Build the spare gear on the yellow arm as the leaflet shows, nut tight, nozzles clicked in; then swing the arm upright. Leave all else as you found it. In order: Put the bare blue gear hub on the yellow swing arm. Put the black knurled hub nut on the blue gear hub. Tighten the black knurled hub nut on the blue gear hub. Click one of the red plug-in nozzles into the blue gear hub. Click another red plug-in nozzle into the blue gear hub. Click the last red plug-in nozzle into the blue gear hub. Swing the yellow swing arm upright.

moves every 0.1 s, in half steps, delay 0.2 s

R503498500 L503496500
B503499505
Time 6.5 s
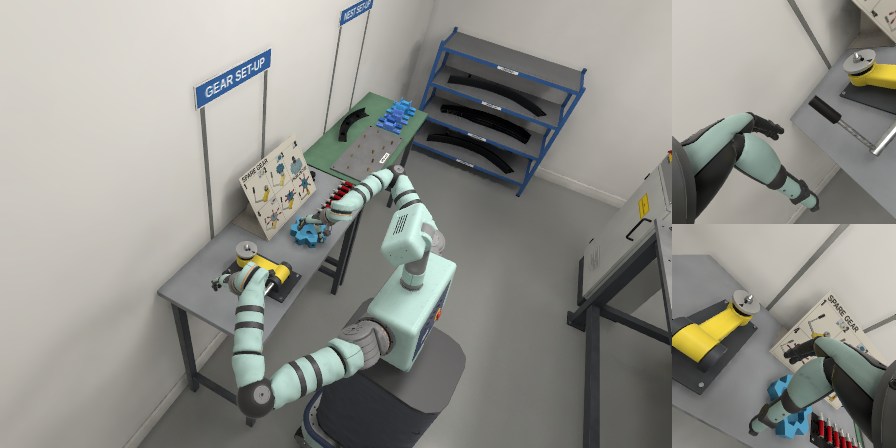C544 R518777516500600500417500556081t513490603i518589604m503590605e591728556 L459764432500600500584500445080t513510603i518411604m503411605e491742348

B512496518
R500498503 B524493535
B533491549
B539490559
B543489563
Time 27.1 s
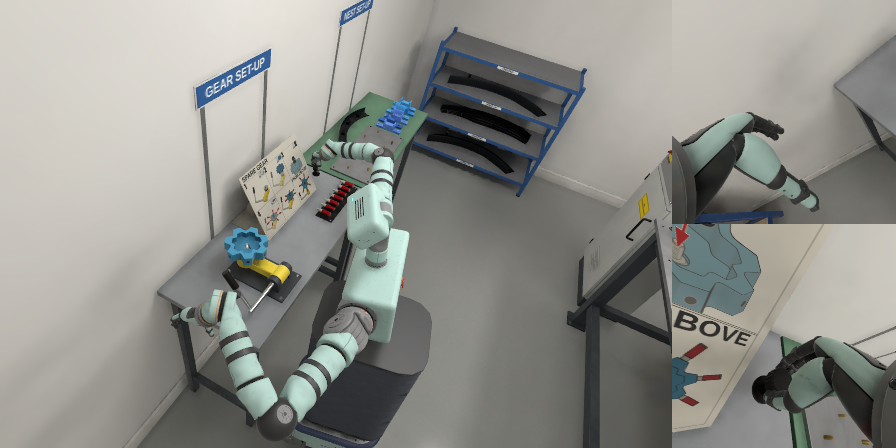C544 R522800651504600504454498589028t513518604i518558605m503559605e586729585 L440764402500600500597500475080t513510603i518411604m503411605e503740336

R507440385512464489500
R486450383510464492500e550494474
R466460384505466496500e524498487
R449470389500468500500
R435482394496468502500
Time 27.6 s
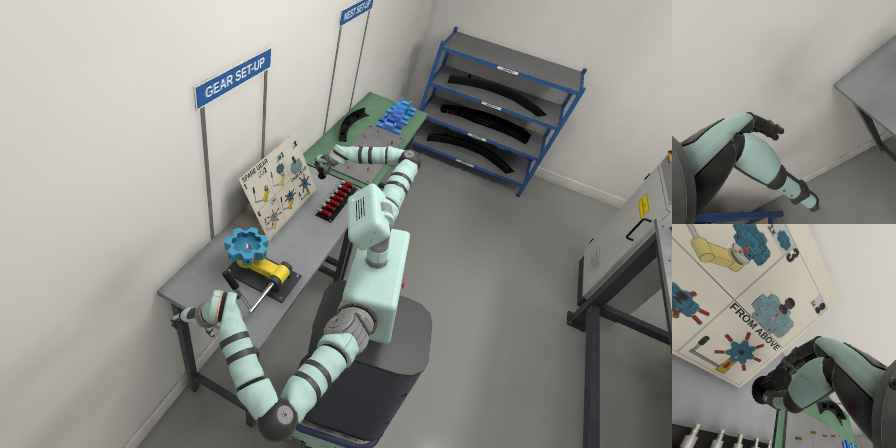C544 R526783622509597522427491568028t513518604i517557606m503559605e608723576 L440764401500600500597500475080t513510603i518411604m503411605e503740336

R426490397493470503500
R422492399491472503500
R422494402491472503500
R424494399491472503500
R428490396491472503500
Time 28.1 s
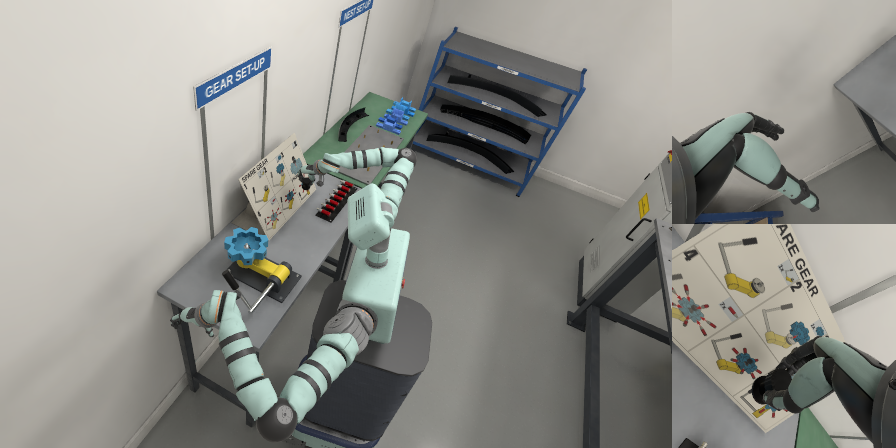C544 R505778590501598520410492543028t513518604i517557606m503559605e597724581 L440764401500600500597500475080t513510603i518411604m503411605e503740336

R431488393490474500500
R432490391490474500500e408504514
R436488392492474501500
R439486392493474500500
R443486390492474497500
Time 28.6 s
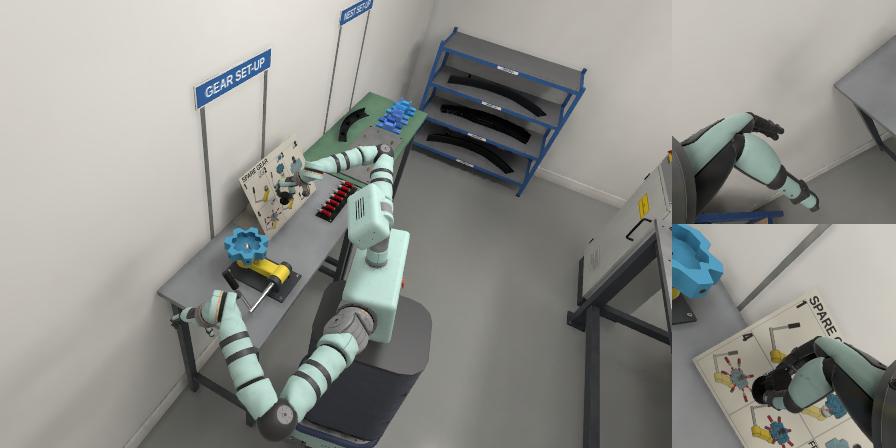C544 R485777561496599512402494519028t513518604i517557606m503559605e573725585 L440764401500600500597500475080t513510603i518411604m503411605e503740336

R444484388492476497500
R444484388491476499500
R446486389492476497500e402494466
R448486393492476497500
R453488404492478497500
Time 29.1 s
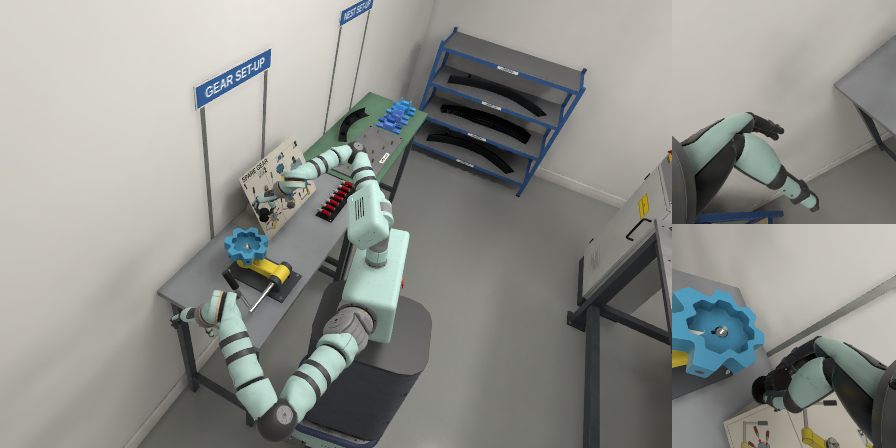C544 R470774533498600505400498498028t513518604i517557606m503559605e551725581 L440764401500600500597500475080t513510603i518411604m503411605e503740336

R465506427494484498500
R479524454497490500500
R492532480
R500530497499498502500
R503518502t501519495i500488496m501494498
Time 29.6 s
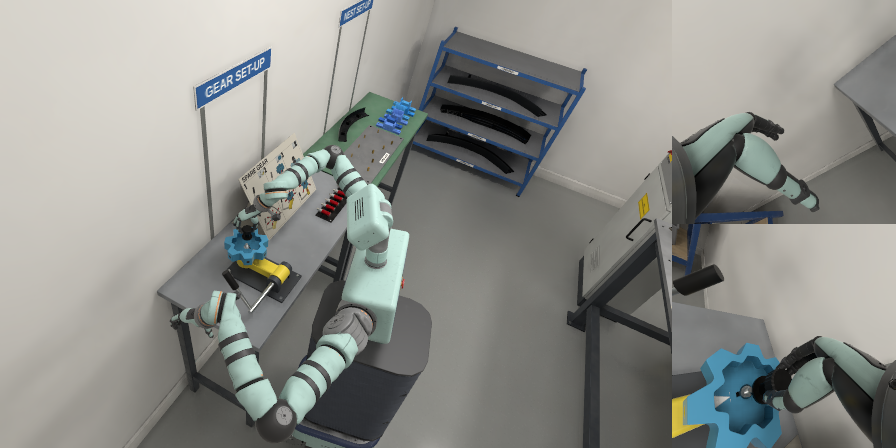C544 R459775510501600501402501481028t513518604i517557606m503559605e531726571 L440764401500600500597500475080t513510603i518411604m503411605e503740336

Rt500516496i500490497m501495498
hold
Rt501516496
hold
hold
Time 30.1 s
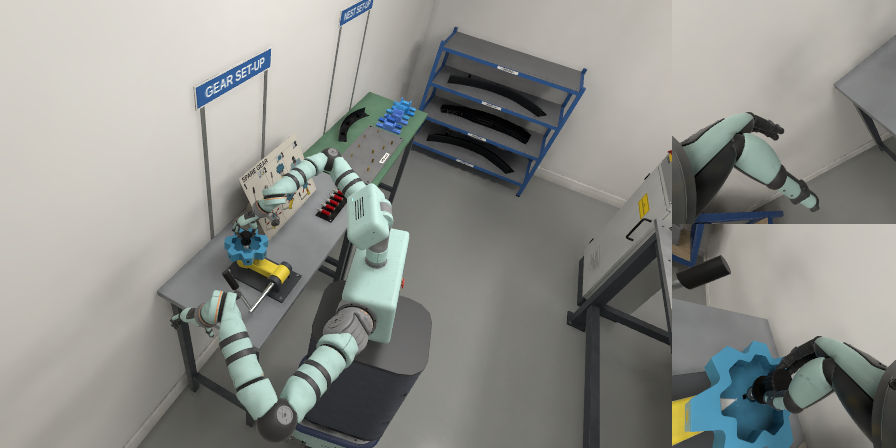C544 R459780509500600500402500480028t512518604i518558605m503559605e530728571 L440764401500600500597500475080t513510603i518411604m503411605e503740336

R503496502
R505498503
hold
R503496502
hold
hold
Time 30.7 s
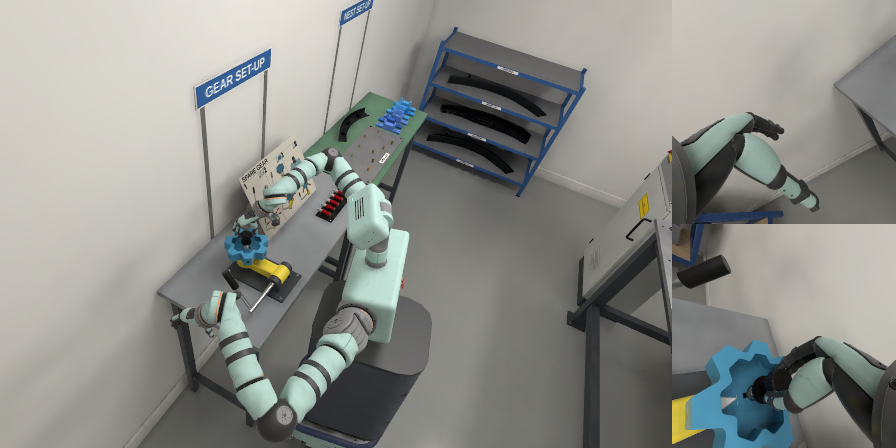C544 R459780510500600500402500480028t512518604i518558605m503559605e530729571 L440764401500600500597500475080t513510603i518411604m503411605e503740336

R503498500
R503500500
R506504499
R506508499
R506508499t503516496
R503508500
R503508500
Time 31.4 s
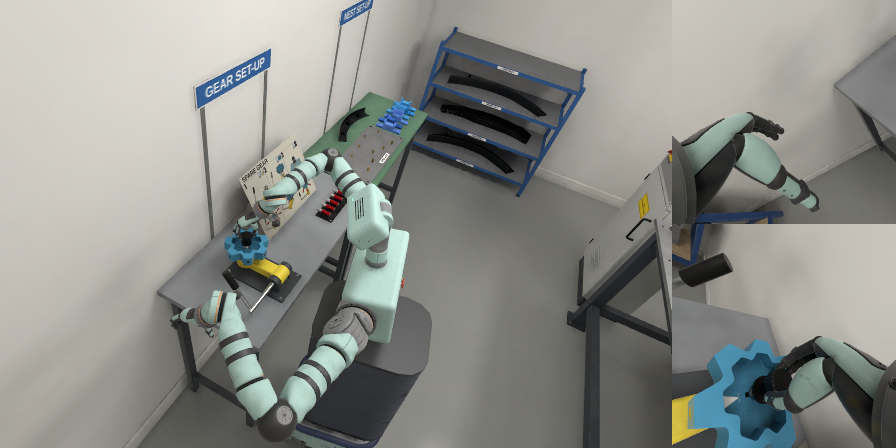C544 R459781509500600500402500481028t512518604i518558605m503559605e530729571 L440764401500600500597500475080t513510603i518411604m503411605e503740336

R503508500
R503506500
R502504501
hold
Rt501518496i499488497
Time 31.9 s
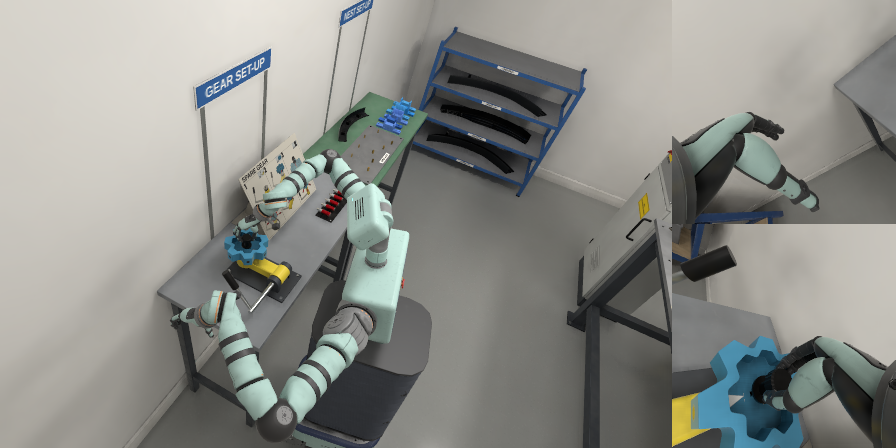C544 R459784509500600500402500481028t514518604i518558605m503559605e529731571 L440764401500600500597500475080t513510603i518411604m503411605e503740336

Rt501521495i499487496m500493498
Rt502523494i499485496
R502498501
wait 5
R502498501500546500500
R500498503500592500500
R500500503500608500500
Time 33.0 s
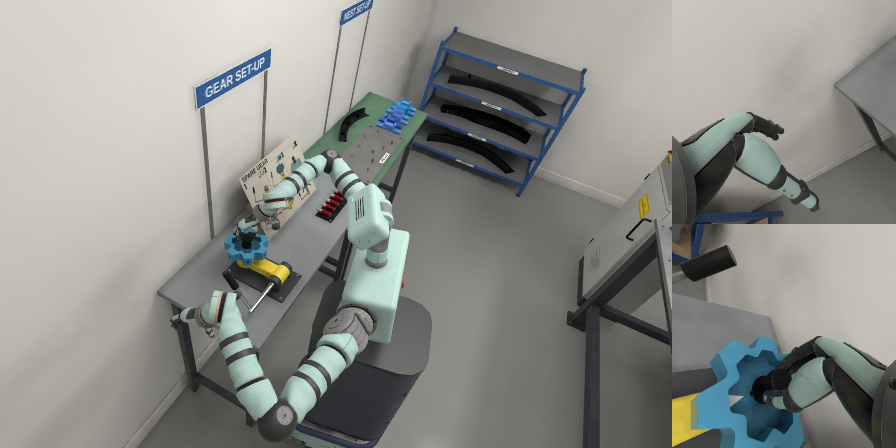C544 R459784509500600500402500480028t513518604i517557606m503559605e529731571 L440764401500600500597500475080t513510603i518411604m503411605e503740336

R499500504500610500500
R499498504503610500500
R501500506503610500500
R503500507502610501500
R503498507502610501500
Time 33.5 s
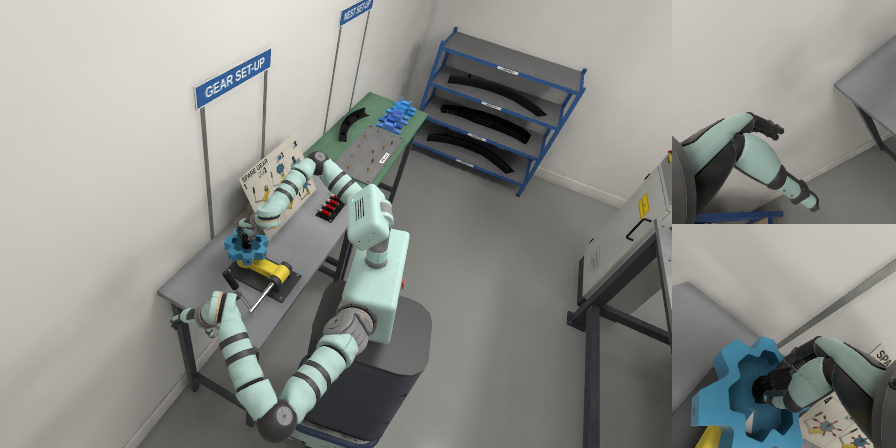C544 R459784509501600499435501576028t513518605i517557606m503559605e513723551 L440764401500600500597500475080t513510603i518411604m503411605e503740336

R505500506501610498500t501523493m501493498
R505500506501610498500
R505500506501610498500
R507500505502610501500e480516455
R507500505502610501500e485514463
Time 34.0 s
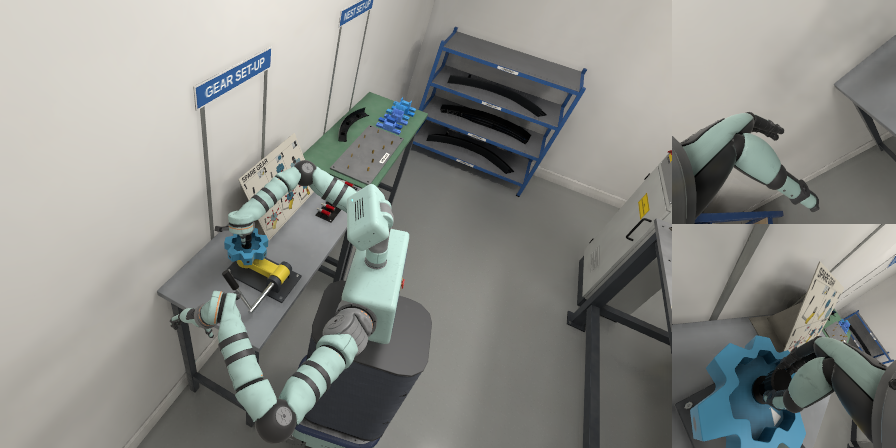C544 R459784510501600499524501597028t513518605i517557606m504558605e506723536 L440764401500600500597500475080t513510603i518411604m503411605e503740336

R508500503500608500500e489518478
R508500503500608500500e492524497
R509500501500608500500
R507500500500608500500
R507500500500608500500
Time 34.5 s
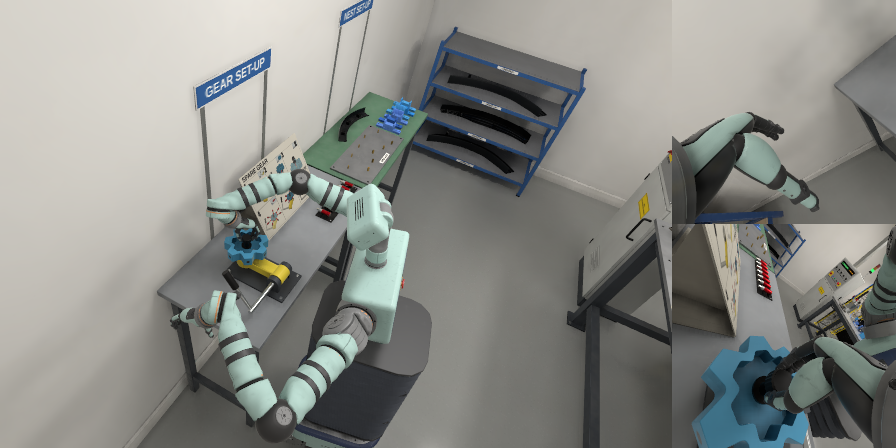C544 R460784511500600500598500518028t511518604i518557606m504559605e503729532 L440764401500600500597500475080t513510603i518411604m503411605e503740336

R506500499500610500500
R506500499498610499500t504523494
R506500499497610500500
R504500498499610502500e554578577
R503500500499610502500
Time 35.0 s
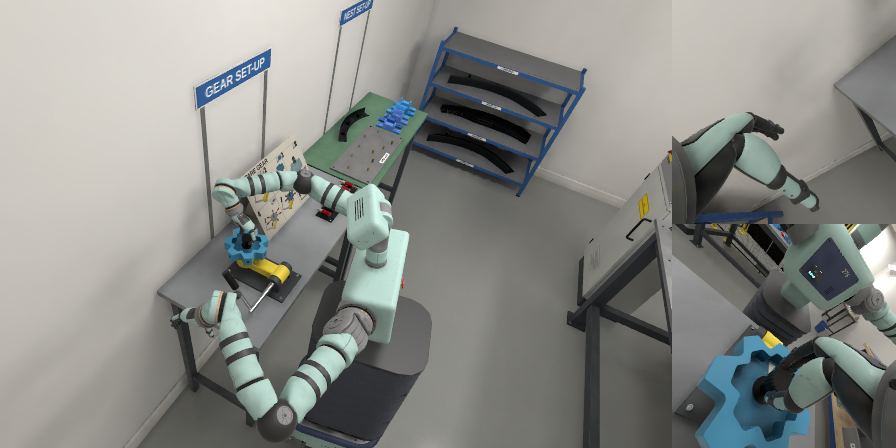C544 R461784510500600501566500425028t512518604i518557606m504559605e511746555 L440764401500600500597500475080t513510603i518411604m503411605e504740336

R501500498497610500500
R501500498497610500500
R500498500497602500500t505523493i499486495
R500498500496564502500
R502498501
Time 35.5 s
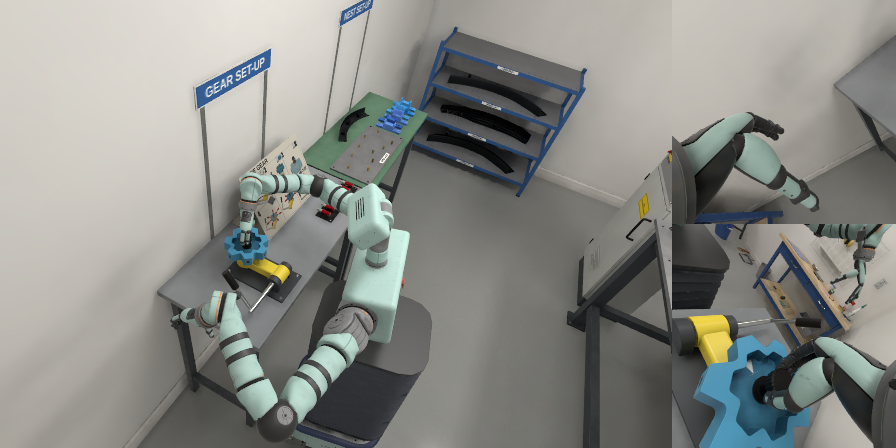C544 R461784509501600501469501405028t512518605i518557606m504559605e526760569 L440764401500600500597500475080t513510603i518411604m503411605e503740336

hold
Rt502516496i500490497m500495498
Rt501513497i500492498m500496499
R506498502t500504499i500497499m500498499
R508498503500498500500t500499500i499500500m501500500
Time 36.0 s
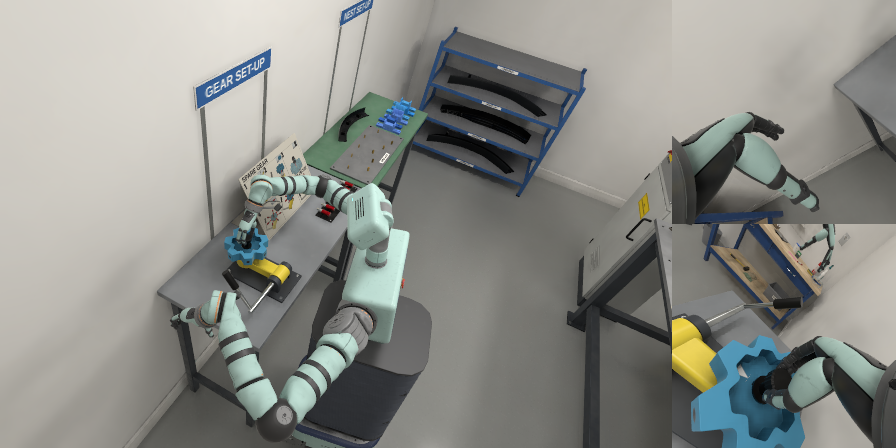C544 R460784509500600500452500412028t514518604i517558605m504559605e527761570 L440764401500600500597500475080t513510603i518411604m503411605e503740336

R506498502500496500500i500501500m500501500
R506498502500486500500t500498500i500501500m500501500
R507498505502446501500t500498500i500502500m500502500
R504498508502406501500t500495500i500506500m500505500
R501498506500388500500t500494500i500508499m500506499
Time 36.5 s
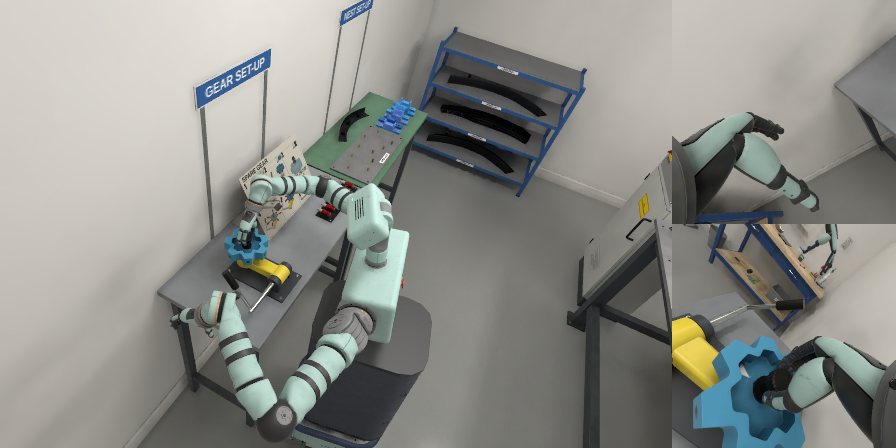C544 R461785509500600500462500407033t513517604i517561606m503563606e525760569 L440764401500600500597500475080t513510603i518411604m503411605e504740336

R499498504500382500500t500496500m500505499
R498496503500382500500i500502500m500502500
R499494502502382501500t499500500m500499500
R499494502502384501500
R499494502502384501500
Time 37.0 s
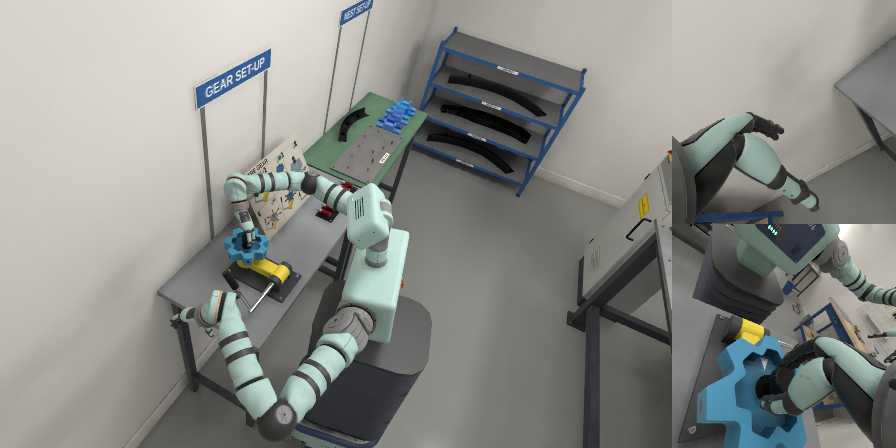C544 R460785511500600499564499423045t513511604i517568605m503569605e509743551 L440764401500600500597500475080t513510603i518411604m503411605e503740336

R499494502503384502500
R499496502503382502500
R499496502503382502500
R502496501503382502500
R502498501502382501500e509462491
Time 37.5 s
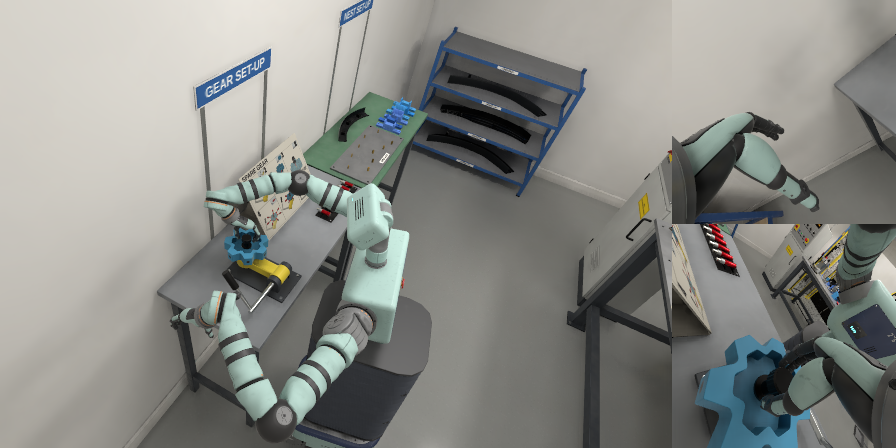C544 R459784511500600498597500523044t512511604i517568605m503567605e503726529 L440764401500600500597500475080t513510603i518411604m503411605e503740336

R501498498502382501500
R502498497502382501500
R502496497502384501500
R502496497500386500500e528478551
R503496495499386502500
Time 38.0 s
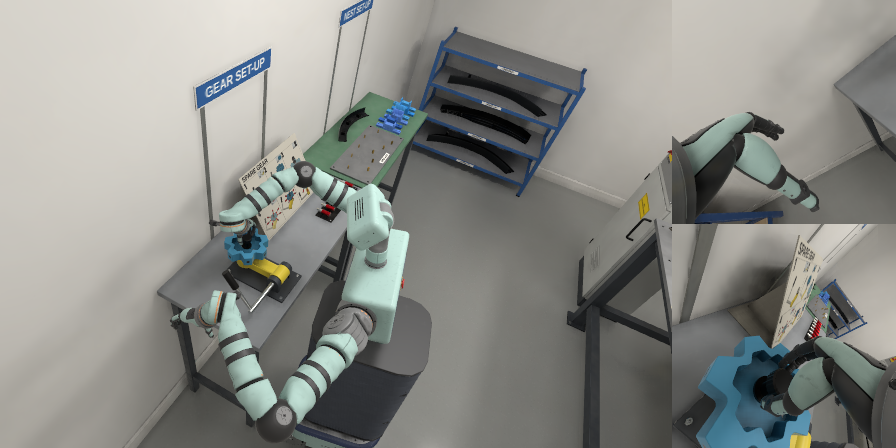C544 R459784510500600500531500595044t512511604i517568605m503567605e507717531 L440764401500600500597500475080t513510603i518411604m503411605e503740336

R505496496499384502500
R507496497498386499500
R508498499498386499500
R507498500497386500500
R508498503497386500500
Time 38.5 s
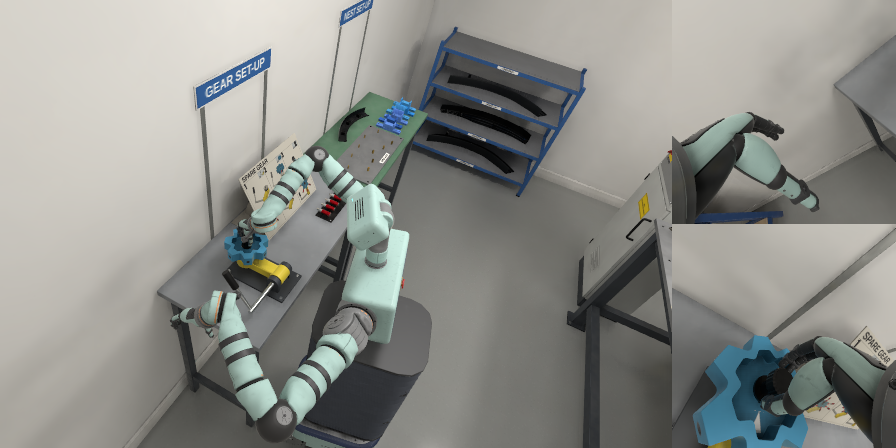C544 R459784509501600501421500561044t512511604i517568605m503567605e520713553 L440764401500600500597500475080t513510603i518411604m503411605e503740336

R507498505497392500500
R504496505496434502500
hold
hold
hold
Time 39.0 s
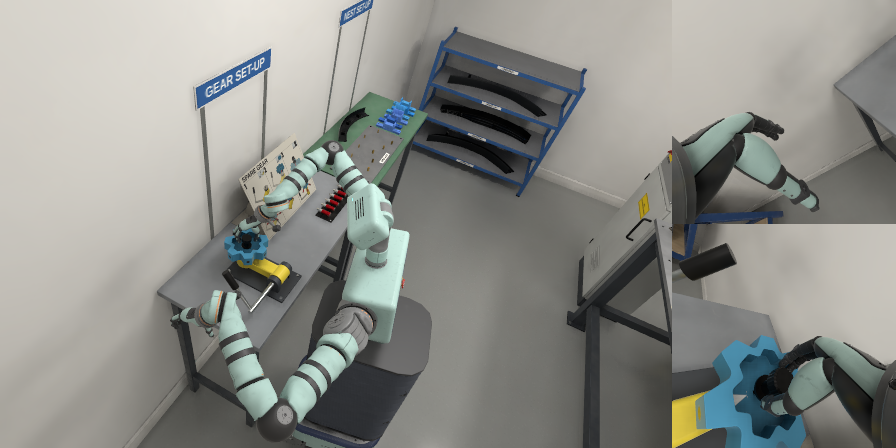C544 R460784509499600501402499481044t512511604i517568605m503567605e530718567 L440764401500600500597500475080t513510603i518411604m503411605e503740336

R502498501498500499500
Rt500503500i500497500m500498500
Rt500505500i500495500m500495500
R502496501500502500500i500495500
Rt500505500i501495500m500495500
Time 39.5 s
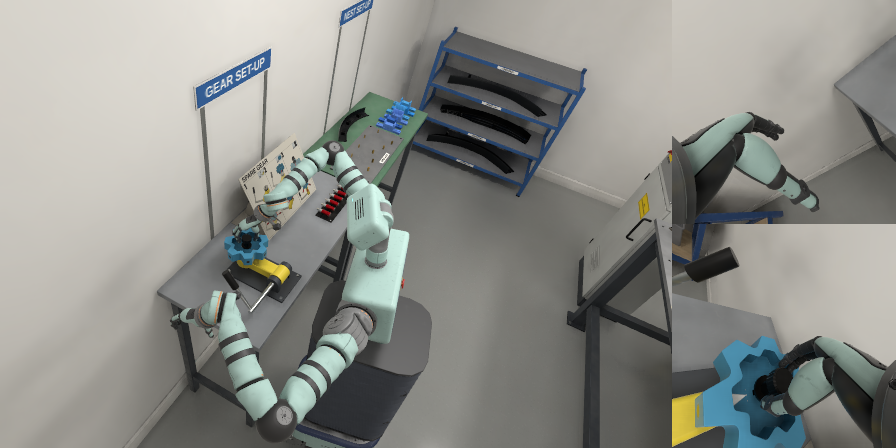C544 R460784509500600500402500480043t512512604i517567605m503567605e531718567 L440764401500600500597500475080t513510603i518411604m503411605e503740336

R503498500500502500500t500504500i501494500m500495500
Rt500504500i500494500m500501500
R504498501500502500500t500504500i500499500m500501500
R504498501500504500500t500505499i500496499m500497499
R503498502500512500500t501514496i499489497m500492498
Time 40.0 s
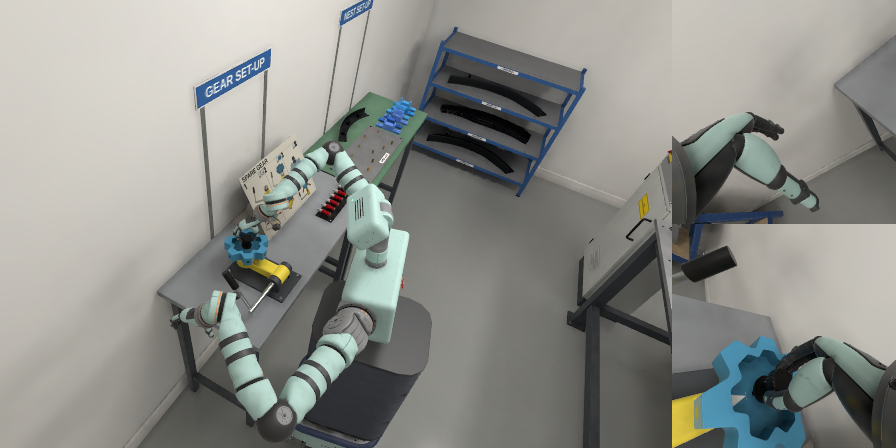C544 R460784509500600500402500482031t513518605i518560606m503562605e530718567 L440764401500600500597500475080t513510603i518411604m503411605e503740336

R500498500501552498500t502518495i499486496m500491498
R497498500501594498500t502518495i499485496m500491498
R497498500502614501500t502520494i499484496m501491498
R498498503502618501500t502523492i499484495m501491497
R499498504503618500500t503524492i499483495m501490497
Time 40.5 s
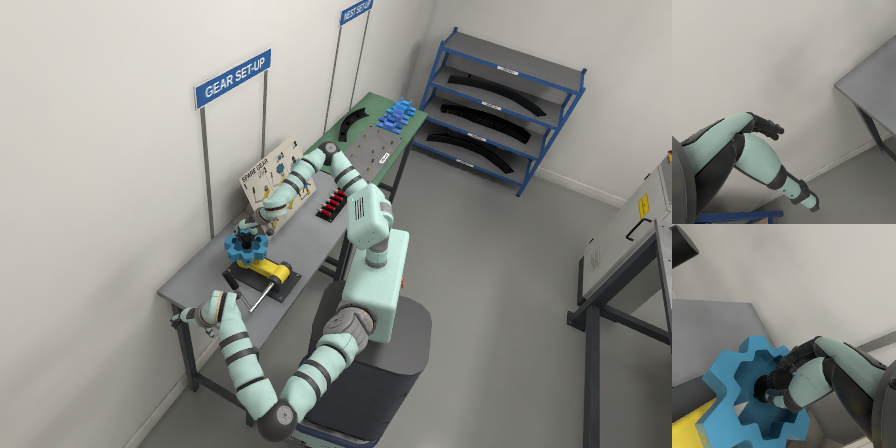C544 R460784509501600500402501520027t513520604i518559605m503561605e525716561 L440764401500600500597500475080t513510603i518411604m503411605e503740336

R500498507503618500500i499484495
R500498507503618500500
R503498507503618500500
R503498507502616501500
R503498507502616501500e467542453
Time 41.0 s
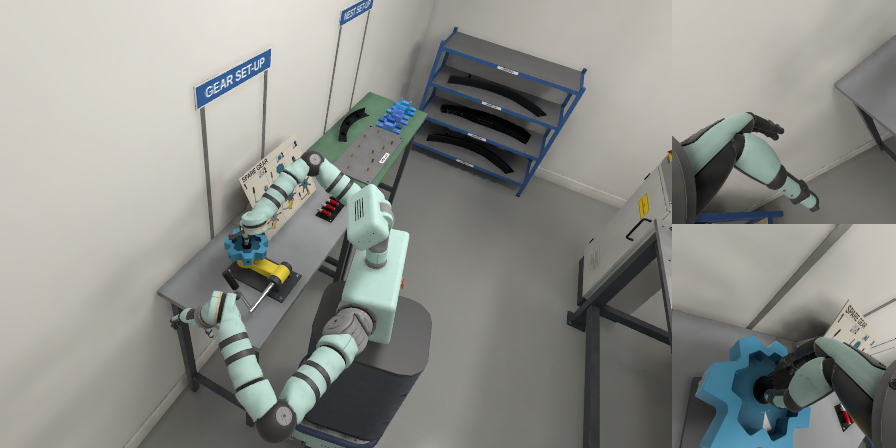C544 R458784510501600500488500599026t513520604i519557605m504560605e509714534 L440764401500600500597500475080t513510603i518411604m503411605e503740336

R505498506502616501500
R505498506500614500500
R507498505500614500500
R507498505500614500500
R508500503501614498500
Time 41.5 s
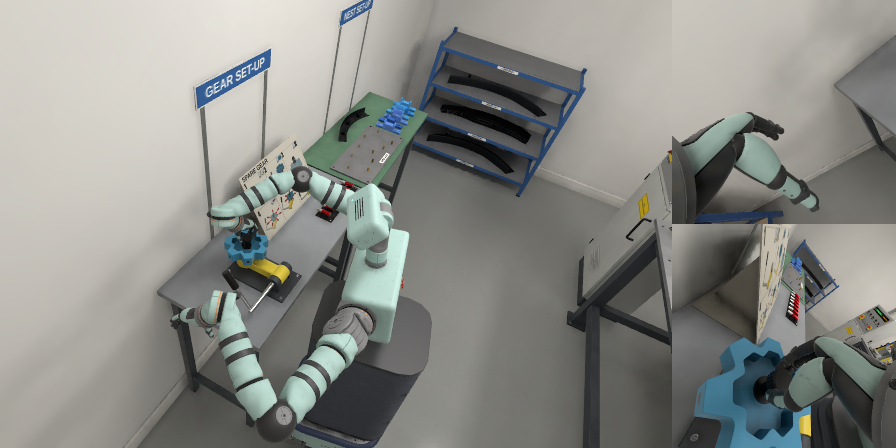C544 R459784511501600499578500563026t512520604i519557605m504561605e504723527 L440764401500600500597500475080t513510603i518411604m503411605e503740336

R508500503501616498500
R509500501502616501500e524566592
R509500501502616501500e536578603
R507500500499616502500
R506498499499616502500
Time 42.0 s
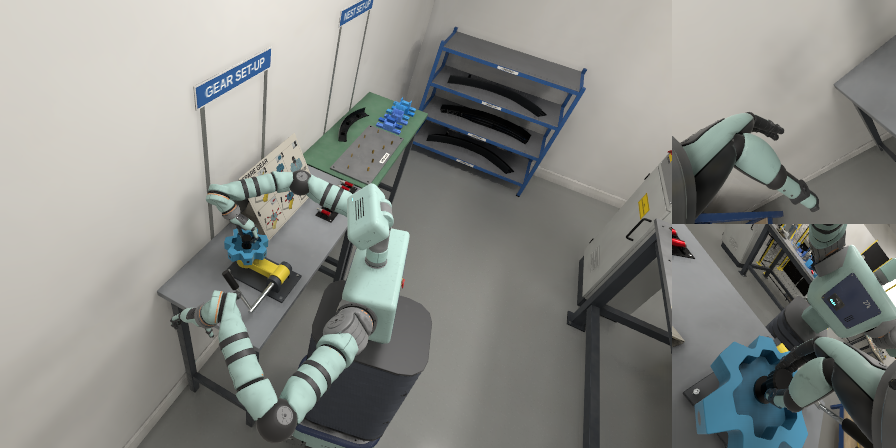C544 R460784511501600501586500449026t513520604i519558605m504561605e507741547 L440764401500600500597500475080t513510603i518411604m503411605e504740336

R506498499499618502500
R504498498499618502500
R502498497499618504500e561560552
R501498498499608504500
R503496500498566503500
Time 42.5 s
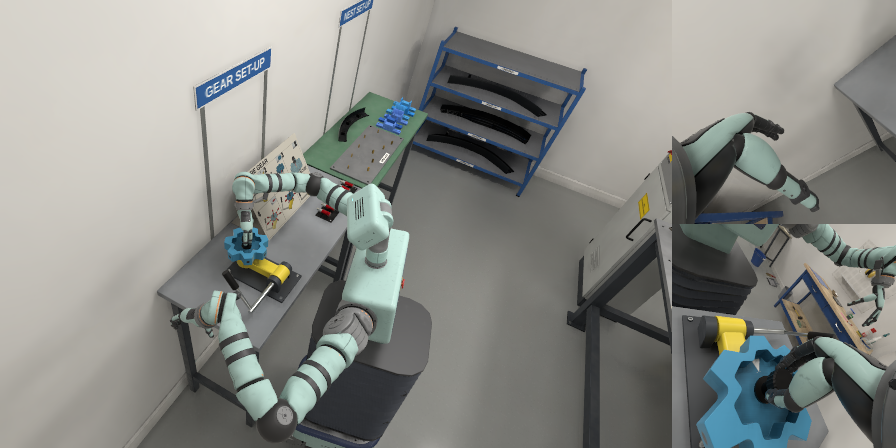C544 R461784510502600501502501400026t512521604i519558605m504561605e520756565 L440764401500600500597500475080t513510603i518411604m503411605e504740336

R502496501
Rt505524492
R502496501500500503500
hold
hold
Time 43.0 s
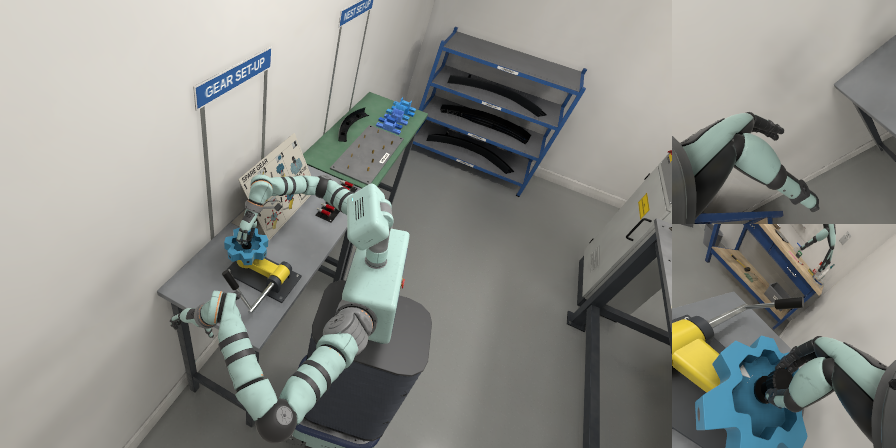C544 R461785509502600499452500412026t512521604i519558605m504561605e527762570 L440764401500600500597500475080t513510603i518411604m503411605e503740336

Rt503516495i499489497m500493498
R502496501500498500500t501506499i499496499m500498499
R503496502500496500500t500499500i500501500m500501500
R503498502500486503500t500499500i500501500
R502498504502446501500t500499500i500501500m500502500
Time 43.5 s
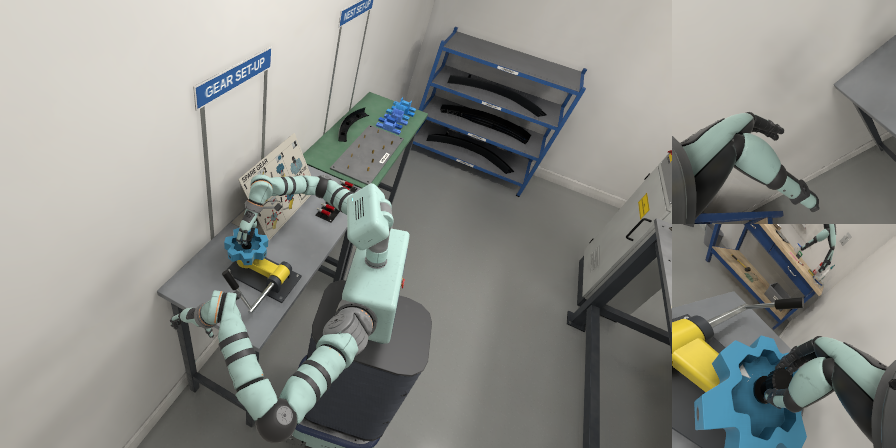C544 R461784509501600500453500412028t513520604i519558605m504562605e527762570 L440764401500600500597500475080t513510603i518411604m503411605e503740336

R504498505500404500500t500498500i500502500m500502500
R501498506498386499500t499493500i500505500m500505500
R499498504500384500500t499493500i499507500m500507500
R500496503499384502500m500504500
R500494503499382502500i499502500m500501500
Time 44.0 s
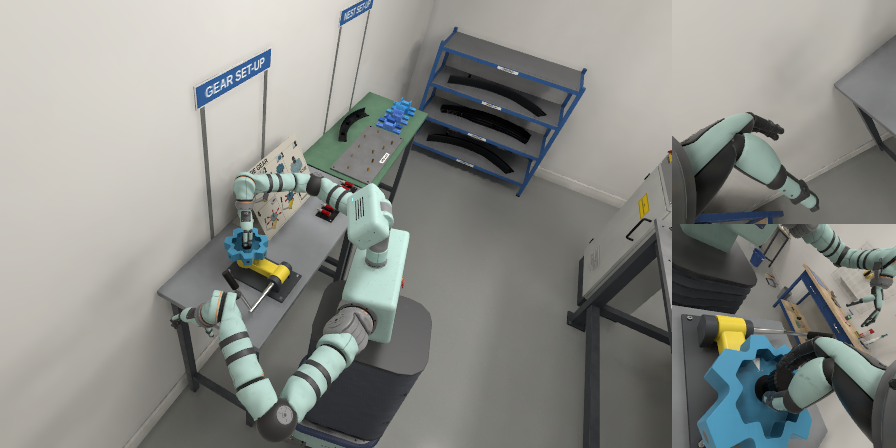C544 R461785511501600500535499406040t513514604i519565606m504568605e515751560 L440764401500600500597500475080t513510603i518411604m503411605e503740336

R500494503502382501500m500498500
R499494502502384501500
R497496500502384501500
R500496500503382502500m500499500
R502496501503382502500
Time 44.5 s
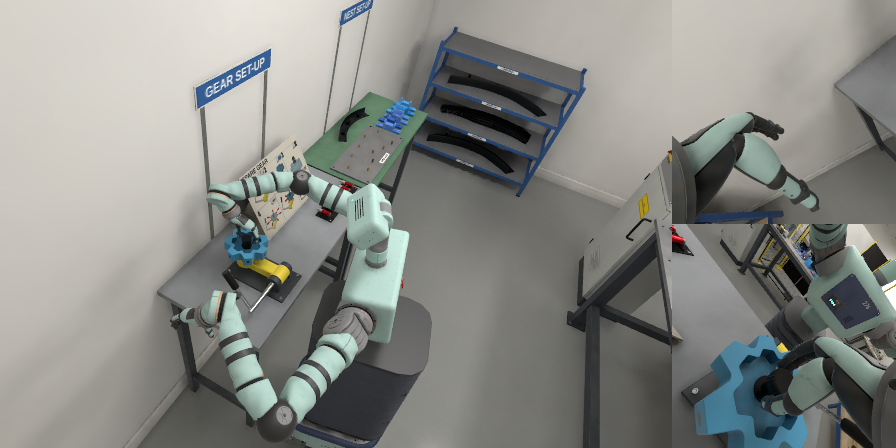C544 R460785511501600498598499479044t512511604i518567606m504568605e504735540 L440764401500600500597500475080t513510603i518411604m503411605e504740336

R500498503502382501500
R500498500502382501500
R501498498502382501500e513466509
R501498498502384501500
R502496497499384502500
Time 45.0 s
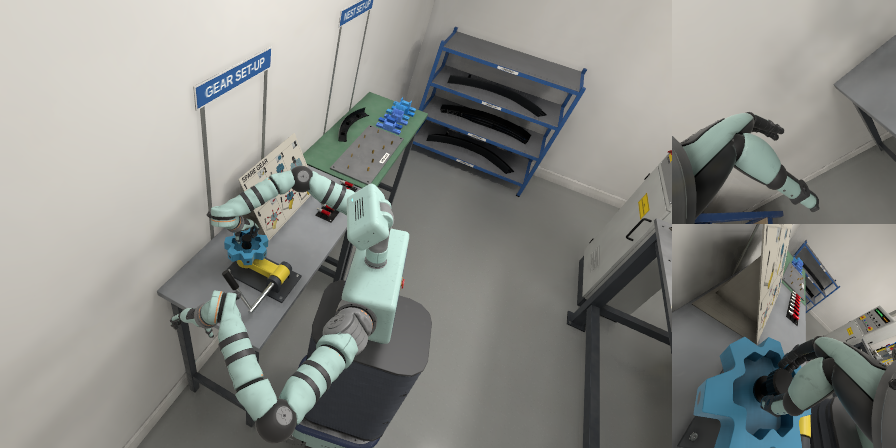C544 R459785511501600499561500579043t512511604i518567606m504567605e504721527 L440764401500600500597500475080t513510603i518411604m503411605e503740336

R503496495497384500500
R505498496497384500500e533486564
R505496496499386502500
R507496497499386502500
R507498500497386500500
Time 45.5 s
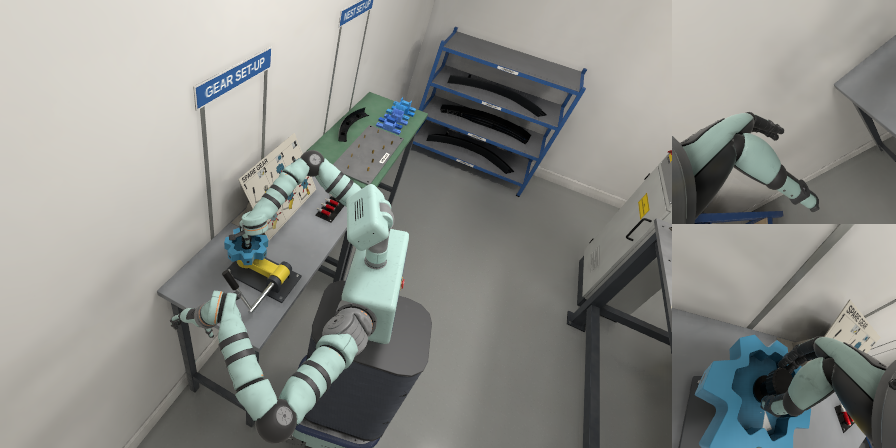C544 R459785509501600500454500589043t512511604i518567606m504567605e512713540 L440764401500600500597500475080t513510603i518411604m503411605e503740336

R507498500497386500500
R506496502497386500500
R507498505497392500500
R504496505497434500500
R499496504497480500500
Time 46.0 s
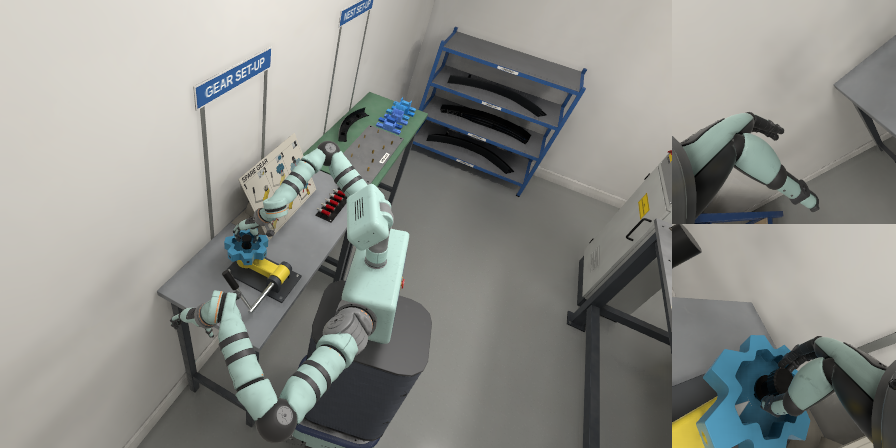C544 R460784508500600501401501489043t512511604i518567606m504567605e529718566 L440764401500600500597500475080t513510603i518411604m503411605e503740336

hold
hold
hold
R503498502
hold
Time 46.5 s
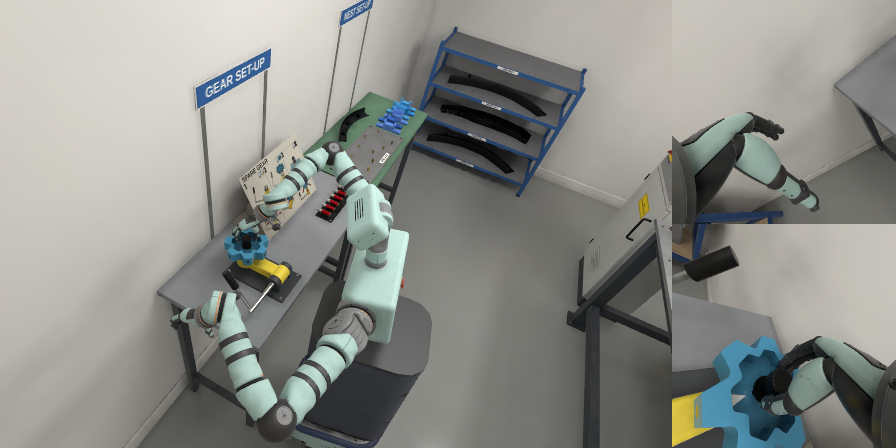C544 R460784509500600500402500480043t512511604i518567606m504567605e530718567 L440764401500600500597500475080t513510603i518411604m503411605e503740336

R504500501
hold
hold
hold
Rt500505500i500495500m500495500
hold
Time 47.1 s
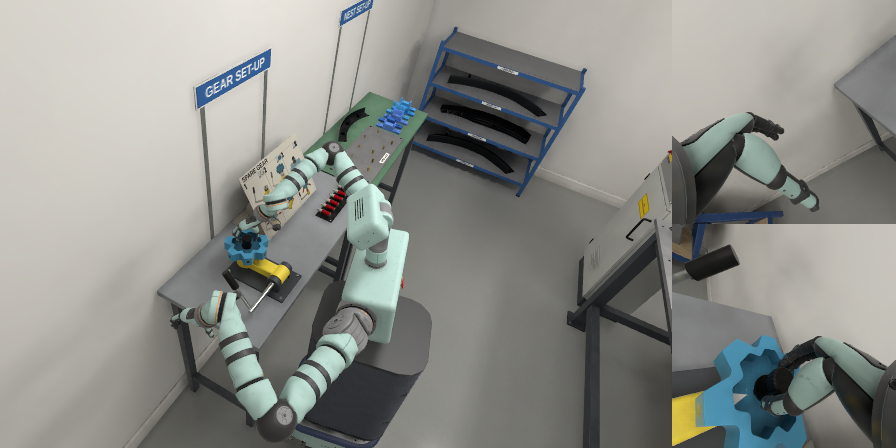C544 R460785509500600500402500480043t512511604i518567606m504567605e530719567 L440764401500600500597500475080t513510603i518411604m503411605e503740336

Rt500505500i500494500m500495500
R503496502500502500500t500504500i500494500
Rt500504500i500494500m500500499
R504498501500502500500t500504500i500499500
R504498501500504500500t500504500
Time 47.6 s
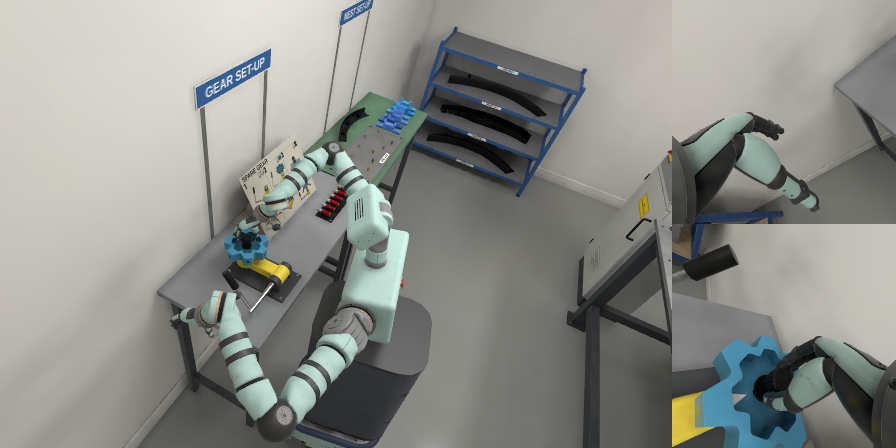C544 R460785509500600500402500481032t512518604i518561606m504563606e530719567 L440764401500600500597500475080t513510603i518411604m503411605e503740336

R503498502500512500500t501505499i500493498m500497500
R502498501500552500500t502514496i499485496m500493499
R497498500500594500500t502523493i499479494m500490498
R497498500500614500500t503524492i499478493m500490497
R498498503501618498500t503525491
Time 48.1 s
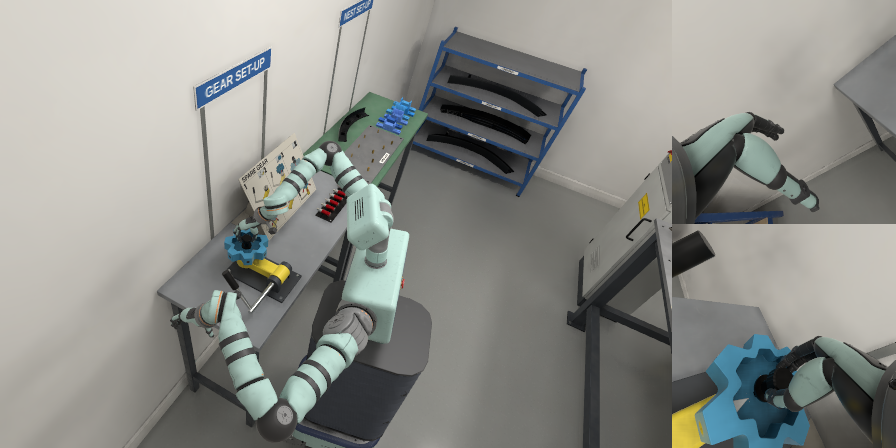C544 R460785509501600499400501509028t513521604i518560606m504562605e528717565 L440764401500600500597500475080t513510603i518411604m503411605e503740336

R498498506503618500500
R500498507503618500500i498482494
R503498507503618500500
R503498507503618500500
R503498507503616500500
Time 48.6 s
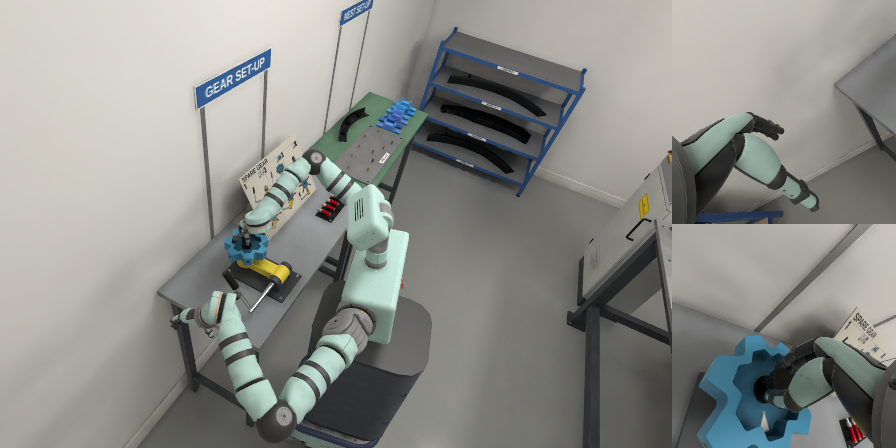C544 R458785509501600499465501594026t512520604i519557605m503561605e513713543 L440764401500600500597500475080t513510603i518411604m503411605e503740336

R504498508502614501500
R507498507502614501500e474544467 Le498504499
R507498507501614498500e476550478
R508498506500616500500
R509498504502614501500
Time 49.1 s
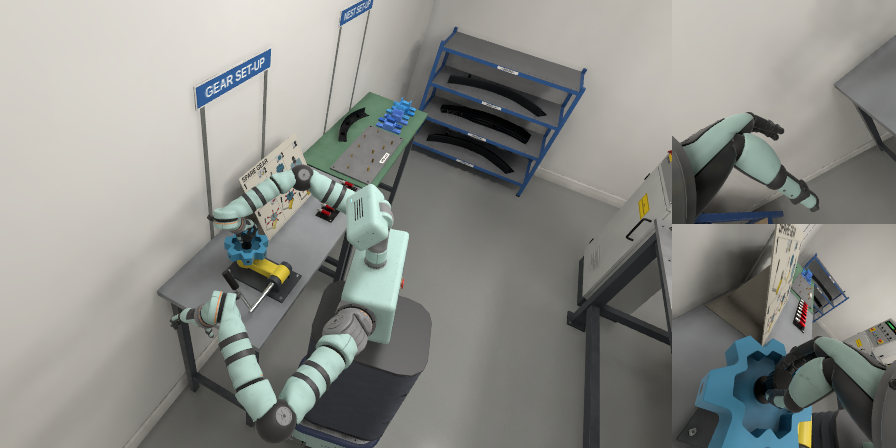C544 R459785511500600499570500572026t512520604i519557605m503561605e505720528 L440764401500600500597500475080t513510603i518411604m503411605e503740336

R508498503500614500500
R509498501500614500500
R509500501500616500500
R509500501500616500500
R508498499500616500500e547584594
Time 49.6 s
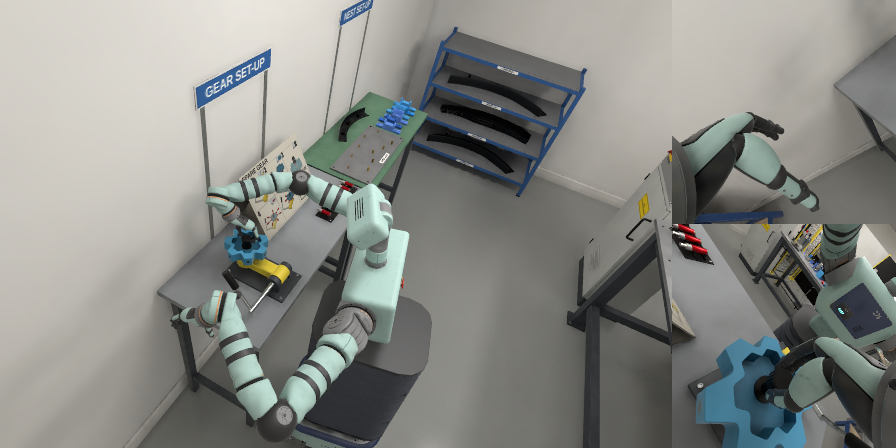C544 R460785511500600500595500469026t512521604i519557605m503561605e504733537 L440764401500600500597500475080t513510603i518411604m503411605e503740336

R507498497499616502500
R506498499499618502500
R504498498499618502500
R502498497499616502500t506525491i498481493
R502498497498608503500
